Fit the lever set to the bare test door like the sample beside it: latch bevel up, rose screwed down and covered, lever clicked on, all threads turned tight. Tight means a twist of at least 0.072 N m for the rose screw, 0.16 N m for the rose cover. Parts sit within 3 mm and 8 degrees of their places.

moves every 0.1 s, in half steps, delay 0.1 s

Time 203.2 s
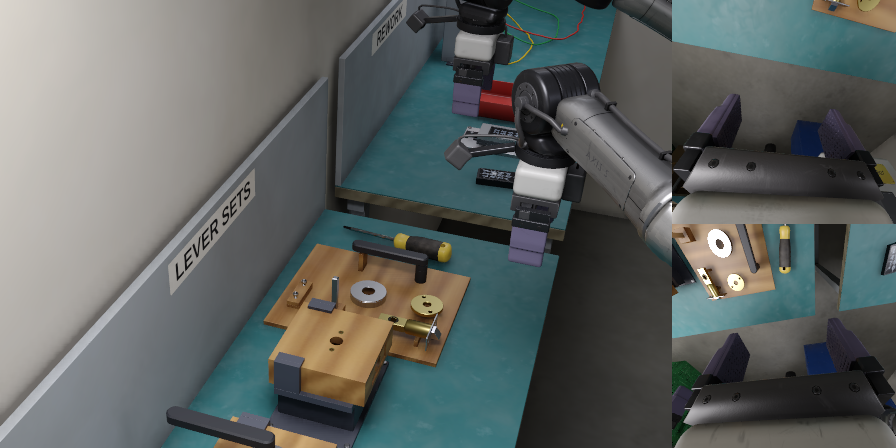C531 R558637571500600500533500594094e614603630 L565644486500600500533500594094e601612414

hold
B500500494
B500500480
B500500462
B500500448
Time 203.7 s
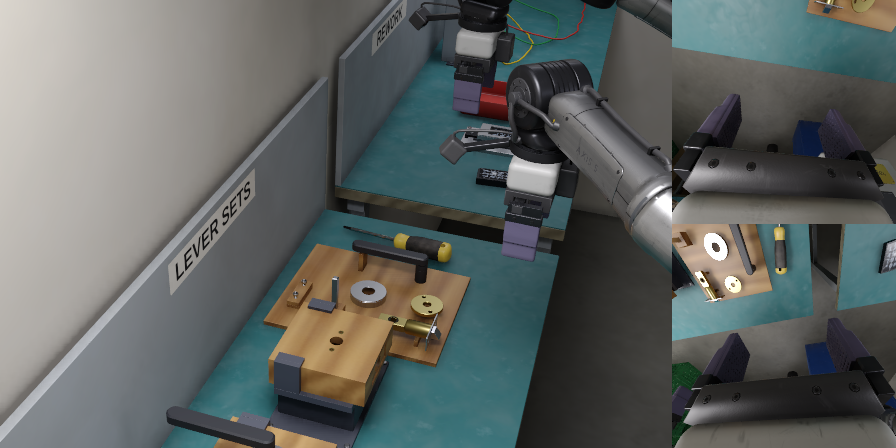C531 R560637578500600500538500592094e619603634 L562644493500600500539500592094e594612419

B500500441
B500500442
B500500451
B500500467
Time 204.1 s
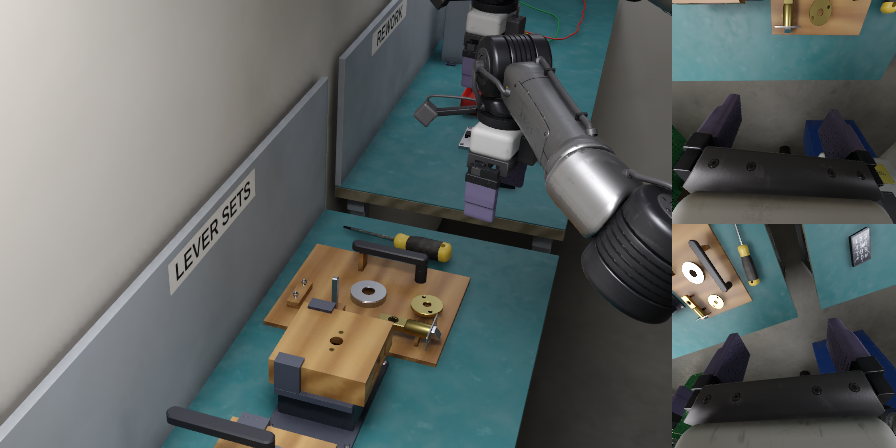C531 R569637599500600500553500585094e636603643 L557644514500600500553500585094e575612436

B500500486
hold
hold
hold
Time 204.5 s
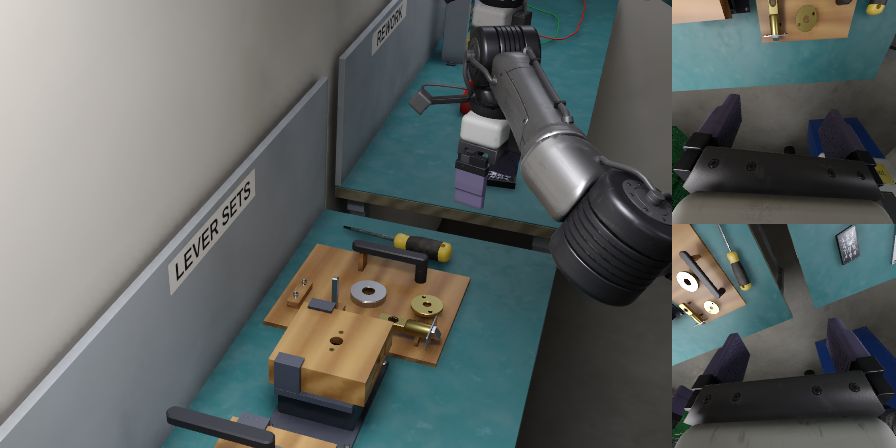C531 R570637601500600500555500583094e639603644 L556644517500600500555500583094e572612438

hold
L491512488500496500500
L481528475500492500500
L470542462500488500500
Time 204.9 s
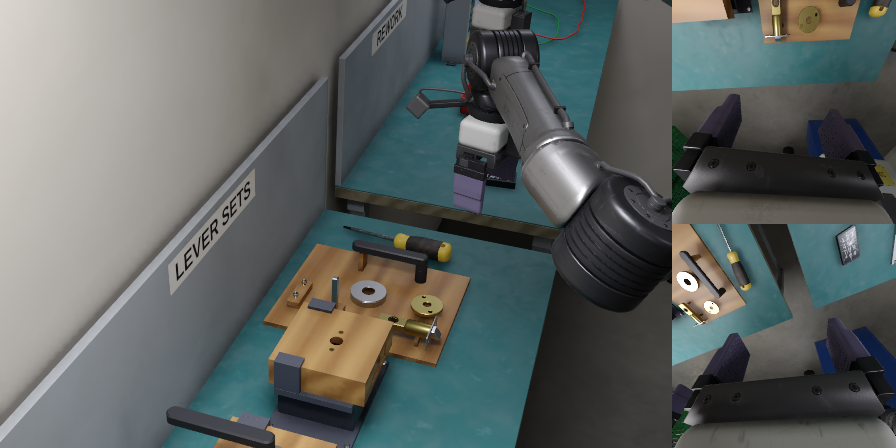C531 R570637601500600500555500583094e639603644 L554646514500600500553500585094e573615436

L461550452500486500500
L457556446500484500500
L457560444500482500500
L457558446500482500500
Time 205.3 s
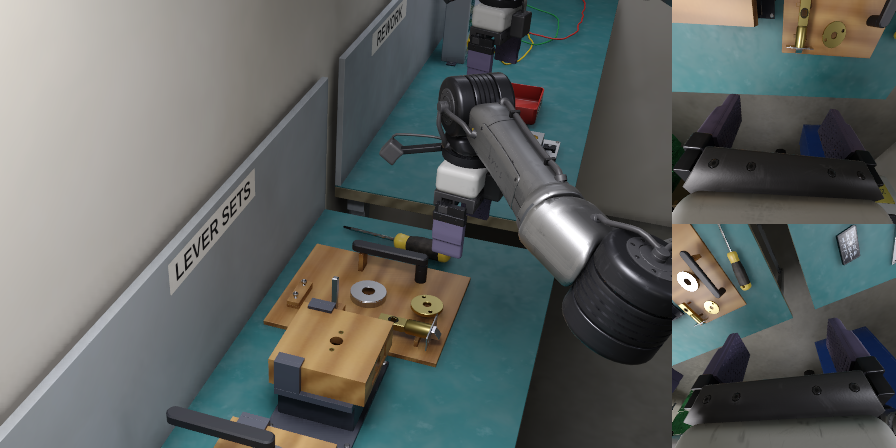C531 R570637601500600500555500583094e639603644 L545658503500600500542500591094e576626429

L461552452500484502500
L470540464500488502500
L479528473500492500500
L489516487498496500500
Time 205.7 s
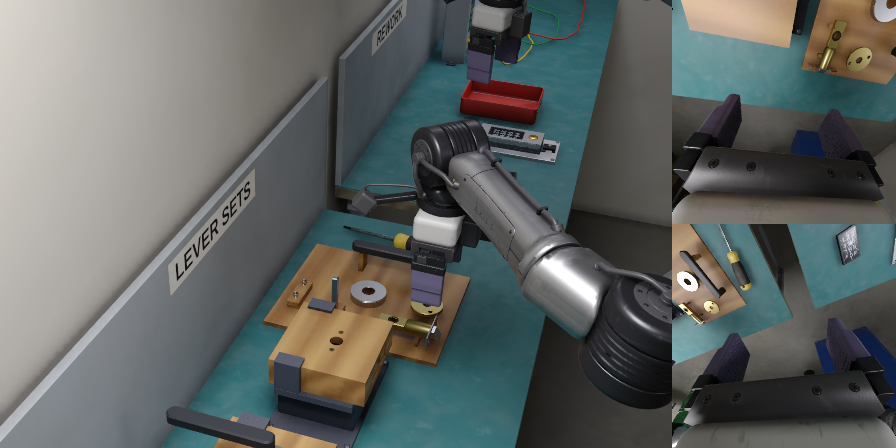C531 R570637601500600500555500583094e639603644 L538667495500600501534499594094e579633425

hold
hold
L500498500
hold
hold
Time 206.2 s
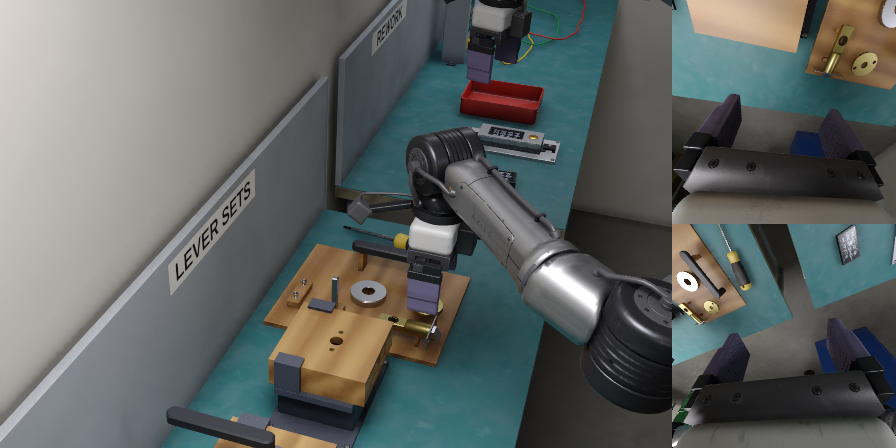C531 R570637601500600500555500583094e639603644 L538668494500600500533500594094e579633425

L507514512502500500460
L513530525502500500460
L520546537500500500460
L524554545
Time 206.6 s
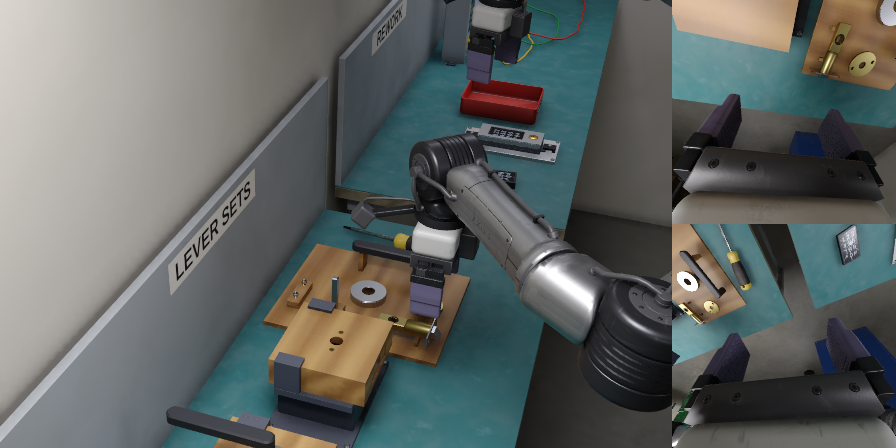C531 R570637601500600500555500583094e639603644 L540674499500600500533500594085e578633426

L527560549500500500465
L527560551e473498525
L527560549e470508532
L526556545
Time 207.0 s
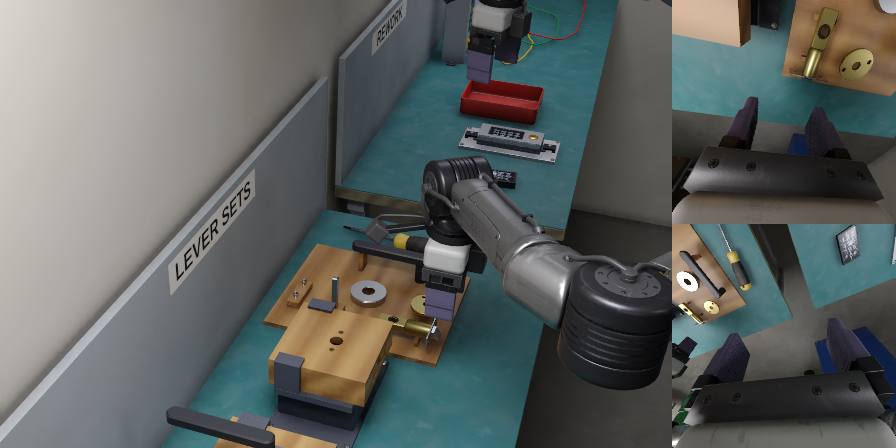C531 R570637601500600500555500583094e639603644 L546687510500600500533500594050e572632433

L520544537
L513530525
L507516514
hold
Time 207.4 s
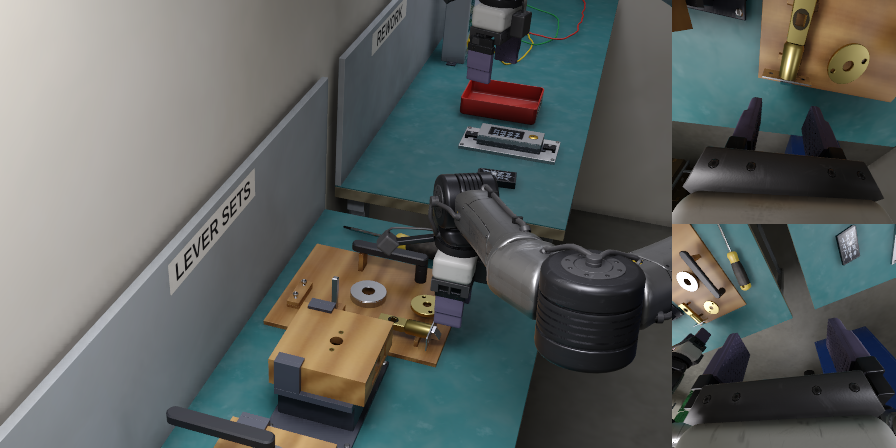C531 R570637601500600500555500583094e639603644 L550694516500600500533500594050e568632437

hold
hold
hold
L500522498500500500477
L498544496
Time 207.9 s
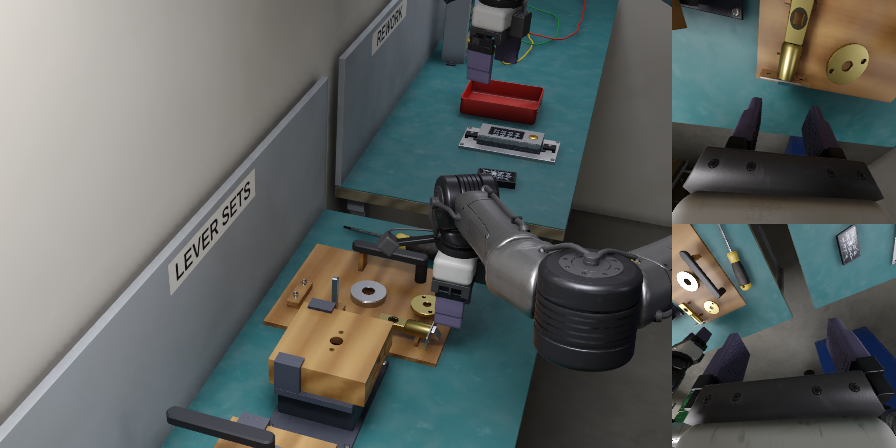C531 R570637601500600500555500583094e639603644 L549696515500600500533500594050e568633437

L498554496500502500500
L496552498
L494540500
L492524502
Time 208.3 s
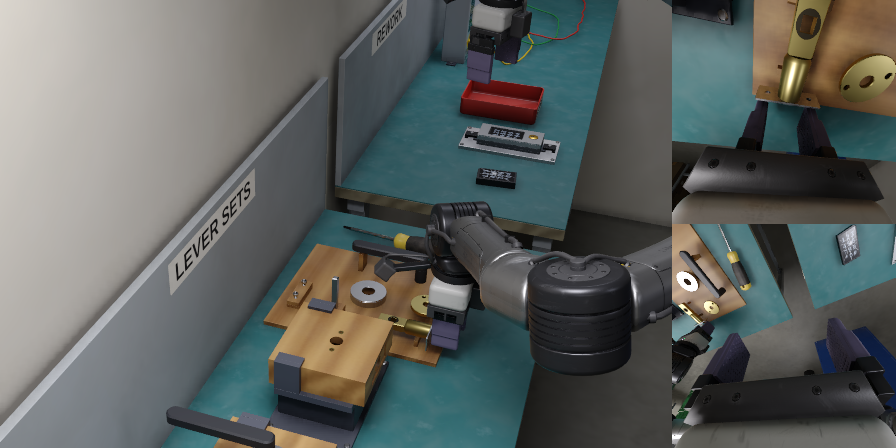C531 R570637601500600500555500583094e639603644 L549706515500600500534500594029e566636439

L494510502
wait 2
L500498500500500500473
hold
L500500500
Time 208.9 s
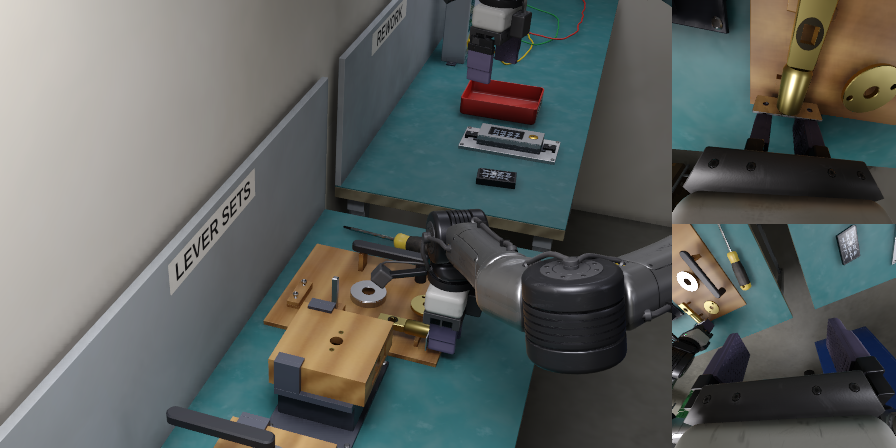C531 R570637601500600500555500583094e639603644 L548708515500600500534500594027e566636440

hold
hold
hold
hold
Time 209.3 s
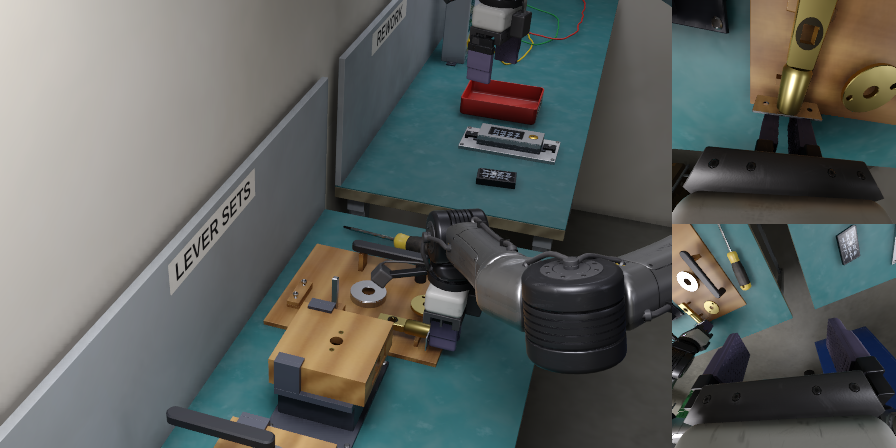C531 R570637601500600500555500583094e639603644 L548708515500600500534500594015e566636440

hold
L504480496
L507462490
L514456469
L521462445
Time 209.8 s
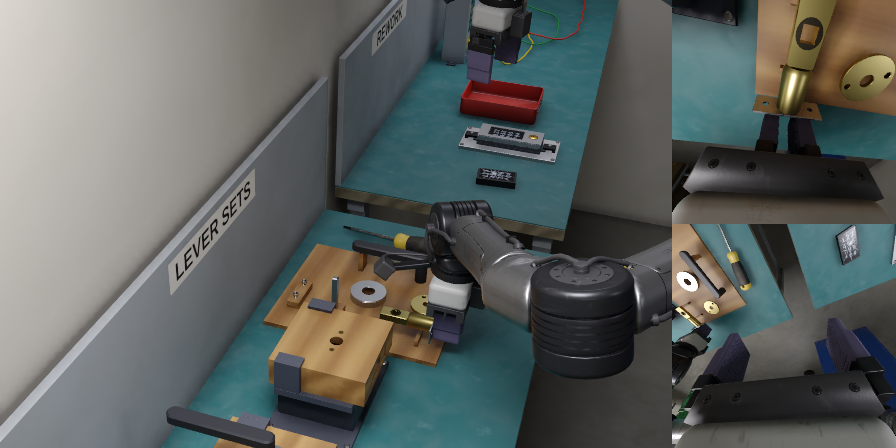C531 R570637601500600500555500583094e639603644 L549701512500600500534500594015e569636435

L528470424
L529478412500498500500
L519482407
L503486406
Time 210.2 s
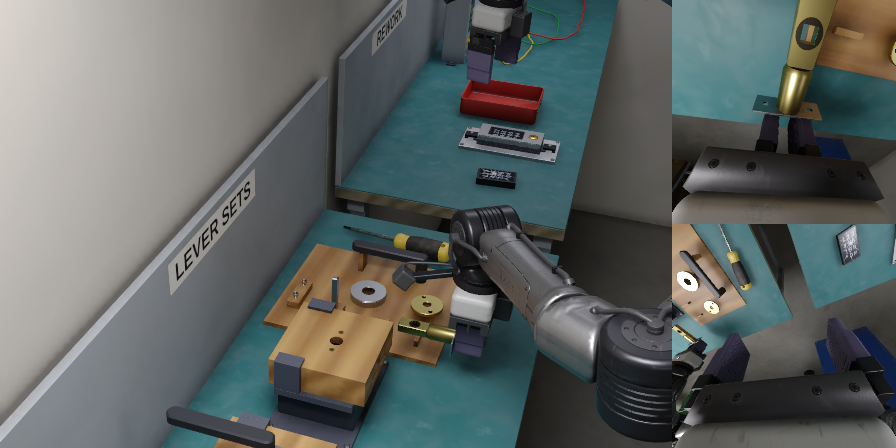C531 R570637601500600500555500583094e639603644 L555696494500600501533499594015e586643419

L485492409
L471498417
L467500444e527516487
L466500470e506510498
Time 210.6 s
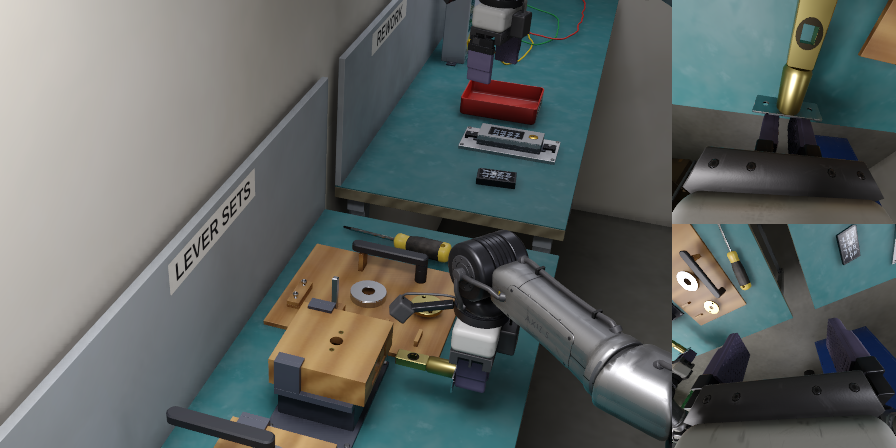C531 R570637601500600500555500583094e639603644 L550695477500600501533499594015e599648411

L472498492
L478498503
L482500507
L486500507
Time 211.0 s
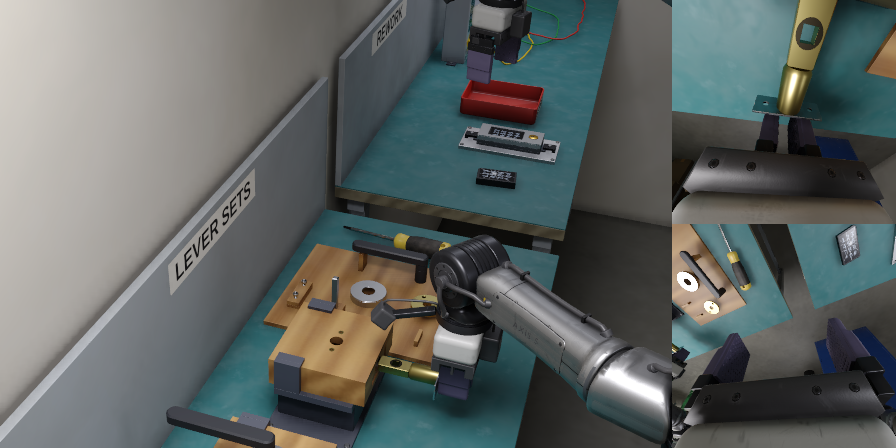C531 R570637601500600500555500583094e639603644 L545695477500600500533500594015e596647413

L492500502
hold
hold
L486500505
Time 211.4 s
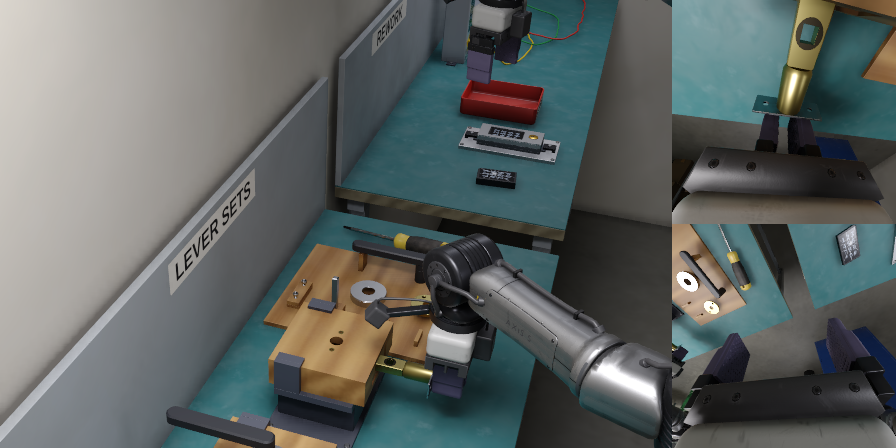C531 R570637601500600500555500583094e639603644 L544695477500600500533500594015e595647413

L472498510
L467498512
L467498512
L469500512
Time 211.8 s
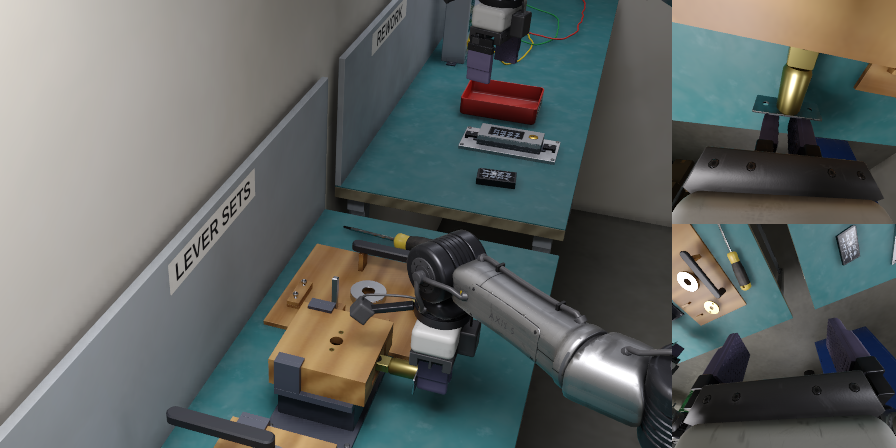C531 R570637601500600500555500583094e639603644 L538695479500600500533500594015e590644416

L469500512
L467500512
L466500510
L470498510
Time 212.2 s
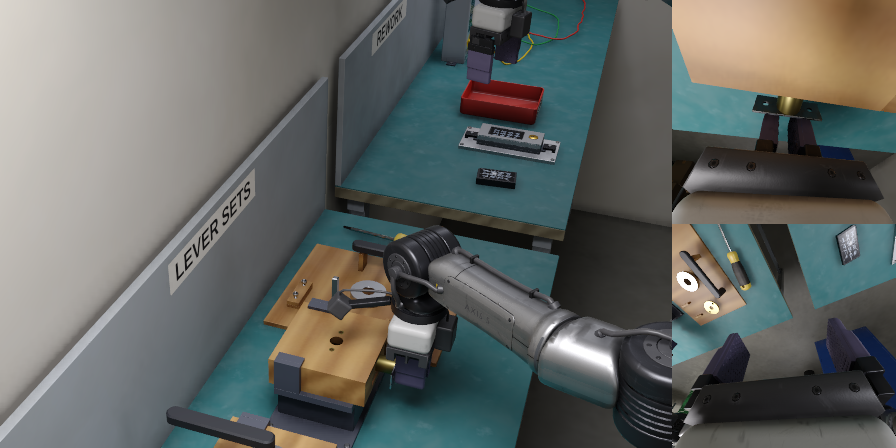C531 R570637601500600500555500583094e639603644 L531695482500600500533500594015e584642420

L474498509
L480500507
L486500505
hold
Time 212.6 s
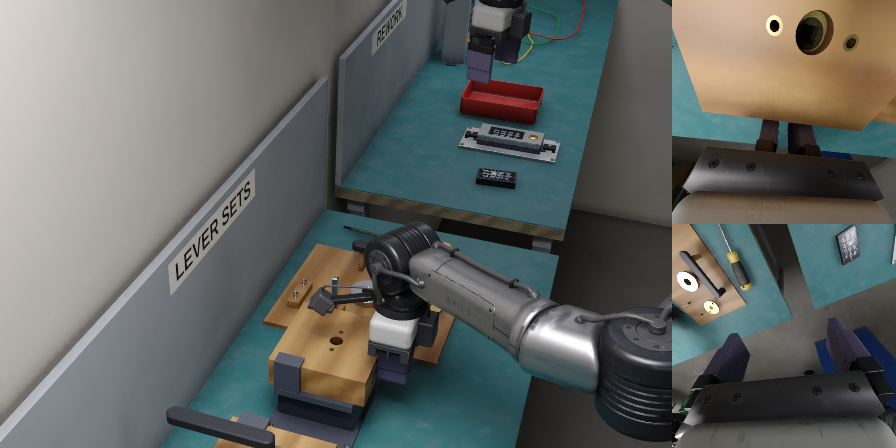C531 R570637601500600500555500583094e639603644 L526695483500600500533500594015e581640423

hold
L496498500
hold
L498498500
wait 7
L498498500500500500512
L498500500
hold
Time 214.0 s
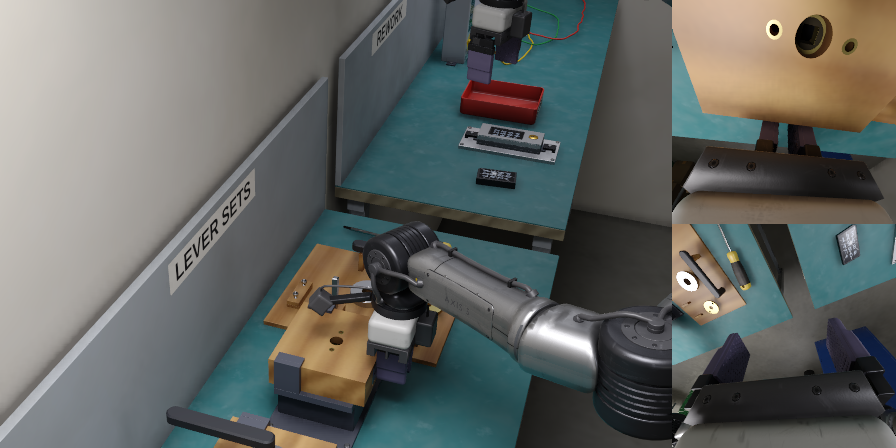C531 R570637601500600500555500583094e639603644 L526695483500600500533500594015e581640423

hold
hold
hold
hold
L510494495
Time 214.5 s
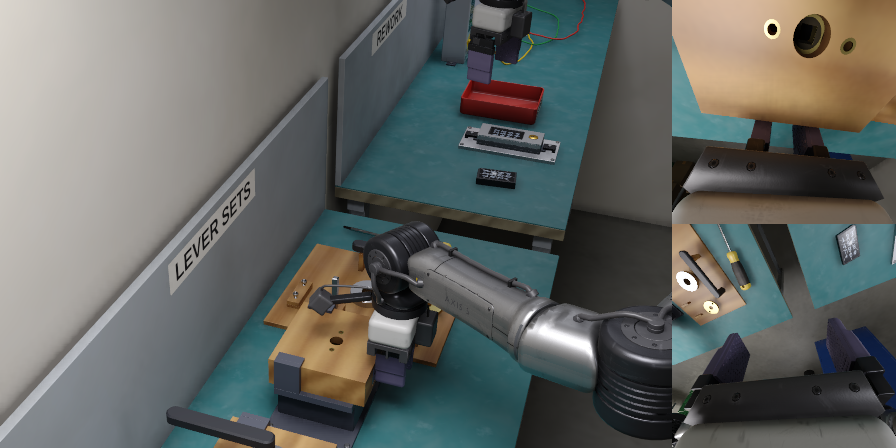C531 R570637601500600500555500583094e639603644 L526695484500600500533500594026e581640423

L529488488500500500540
L542490506500494500540
L542498540500486500540
L530502574500480500540
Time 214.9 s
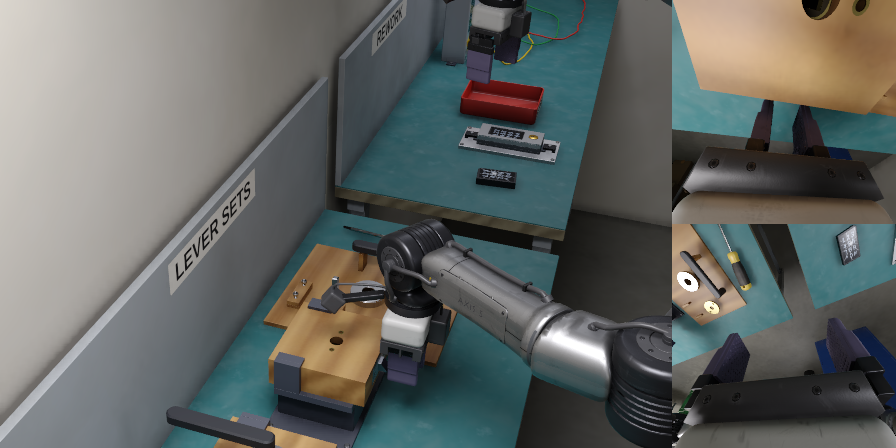C531 R570637601500600500555500583094e639603644 L532693483500600500531500595027e584641420

L519506593500476500533
L515510597500474500500
L517512597500474498500e439472565
L519510599502476498500
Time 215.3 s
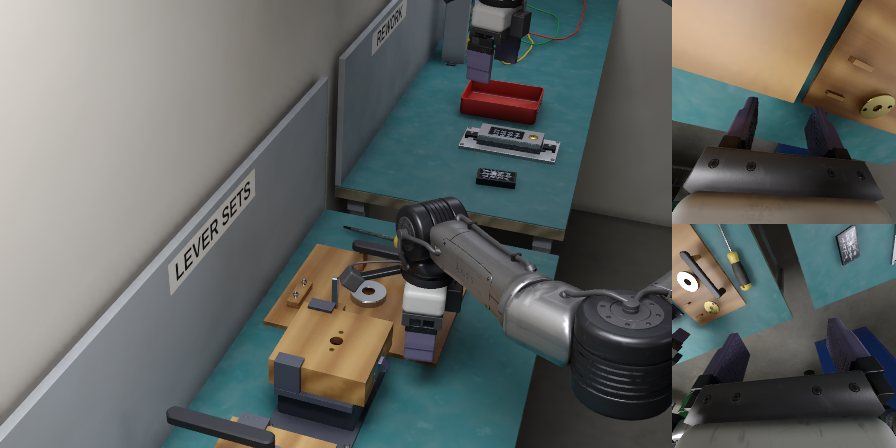C531 R570637601500600500555500583094e639603644 L537695504500600500512500599067e571636433

L517510599502476500500
L517512597500474500500
L515510595500474500500
L513508583500478500500
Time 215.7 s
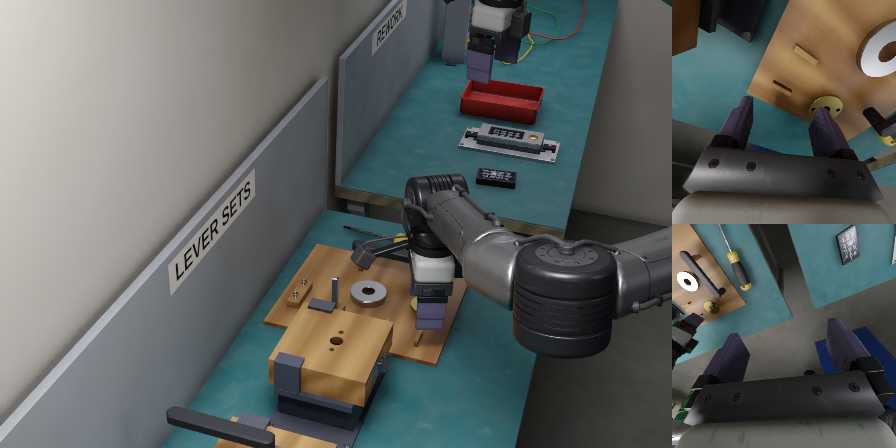C531 R570637601500600500555500583094e639603644 L541698525500600500493500600068e560633450

L511508563500484500500e471488562
L508504538502490500500
hold
L500500500
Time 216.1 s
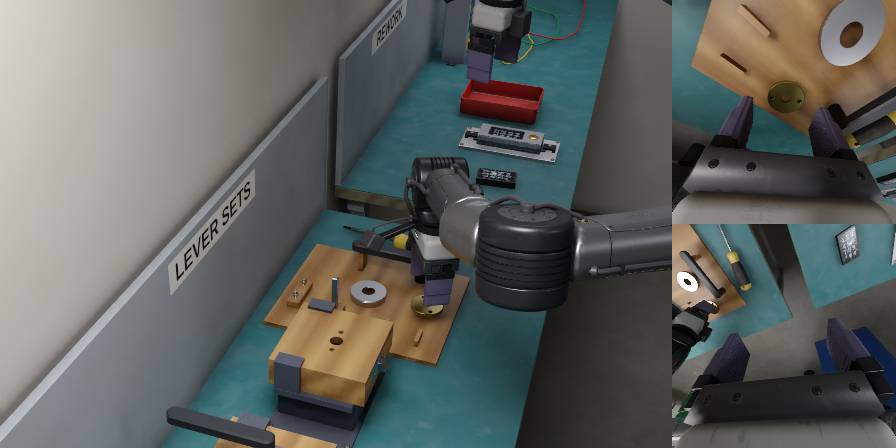C531 R570637601500600500555500583094e639602644 L544699537500600500483500598068e556631459

hold
L500500500500500500495
L500510500
L500524500
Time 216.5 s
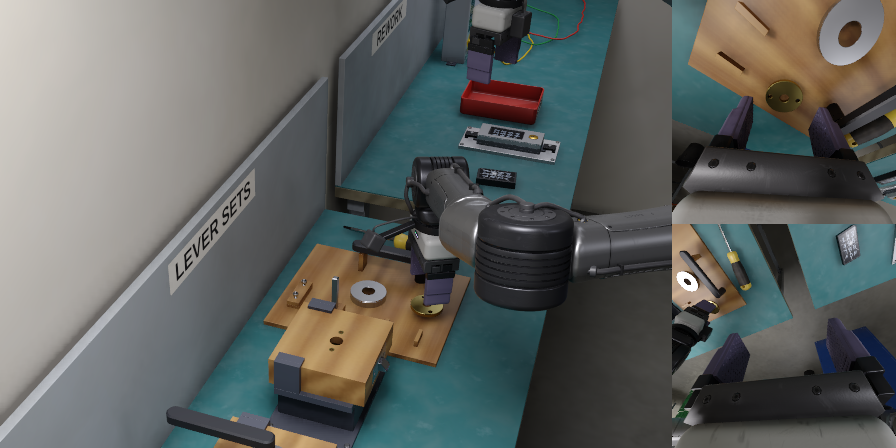C531 R570637601500600500555500583094e639603644 L544699537500600500483500598068e556631459

L500534500
L500534500
L500528500
L500522500
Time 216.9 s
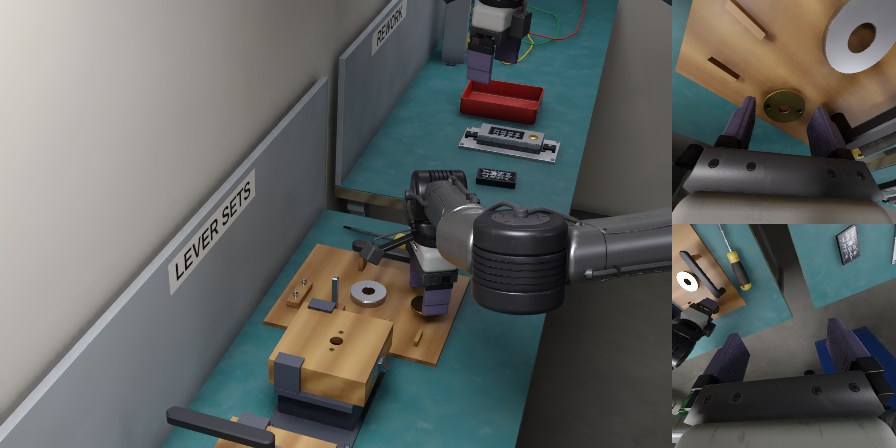C531 R570637601500600500555500583094e639602644 L543706537500600500483500598063e555634460

L500512500
L500504500
hold
L500500500500500500460
L500500500500500500460
L500500500500500500460
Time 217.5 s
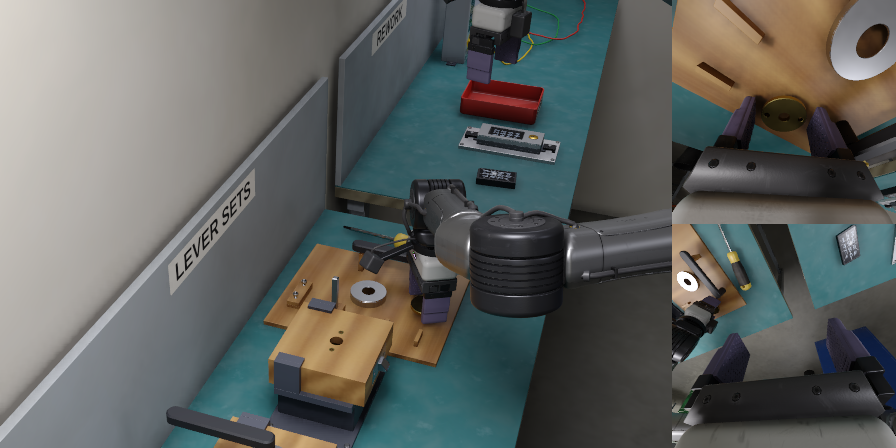C531 R570637601500600500555500583094e639602644 L543708537500600500483500598063e555635460

hold
L500500500500500500460
L500500500500500500460
L500500500500500500490
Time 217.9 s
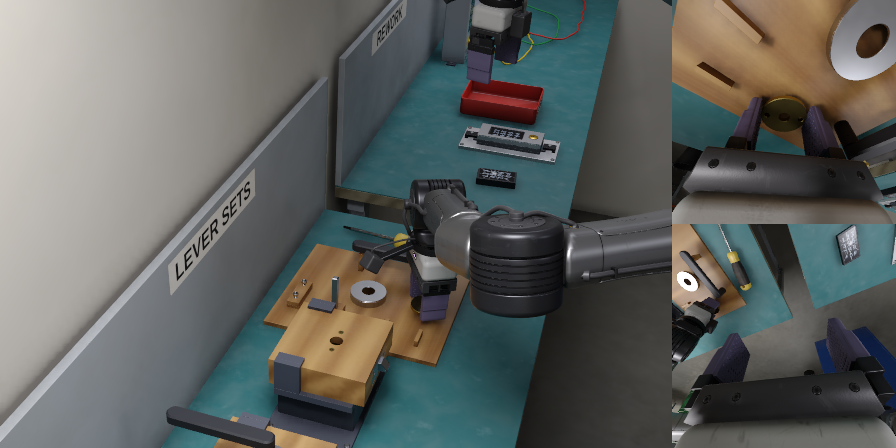C531 R570637601500600500555500583094e639602644 L543708537500600500483500598050e555635460

L500500500500500500490
L500500500500500500490
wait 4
L500478500
L500454500
L498428498
L494412492500502500500e511462485
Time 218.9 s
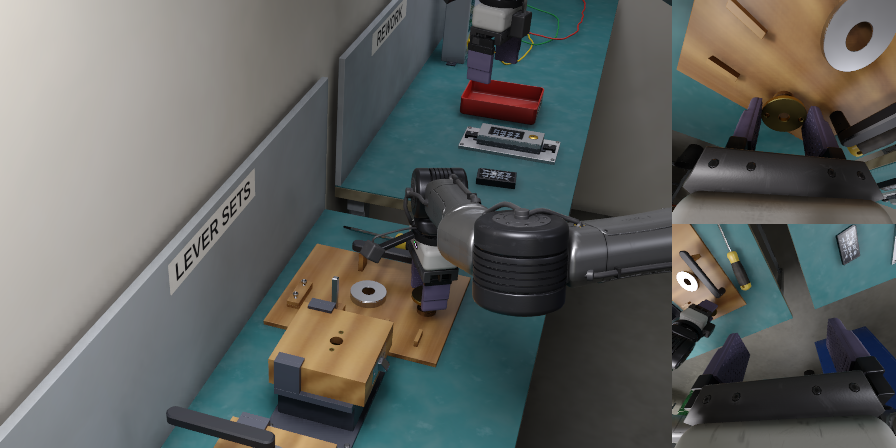C531 R570637601500600500555500583094e639603644 L543699537500600500483500598050e556632458

L481412477500508500500
L468424458498514500500
L455448438498518500500
L444472427500522500500
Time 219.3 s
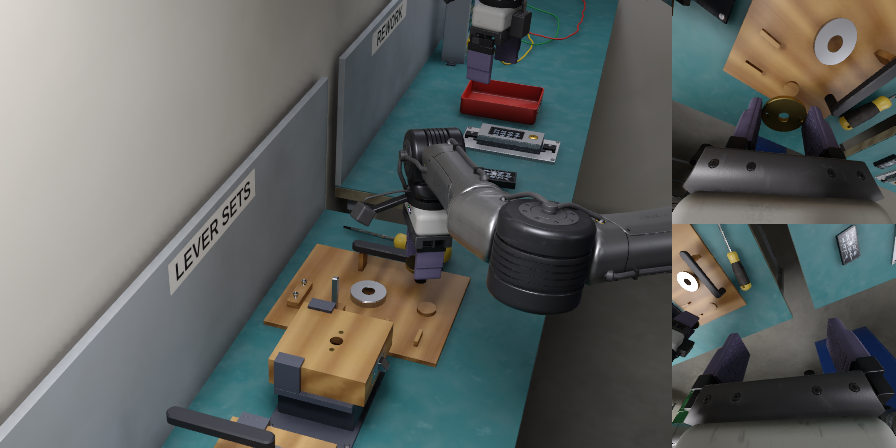C531 R570637601500600500555500583094e639603644 L537683528500600500492500600050e560627451

L440488421500524500500
L440492419500524500500
L440496419500524500500e524508463
L440496419498526502500
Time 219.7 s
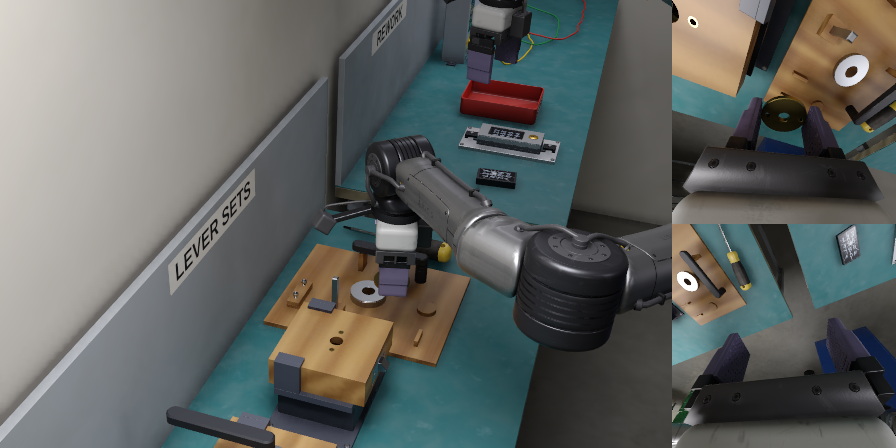C531 R570637601500600500555500583094e639603644 L524681511501600501510499599050e566630441

L438494421498526502500
L440496423500524500500
L448500431500522500500
L459506444500518502500
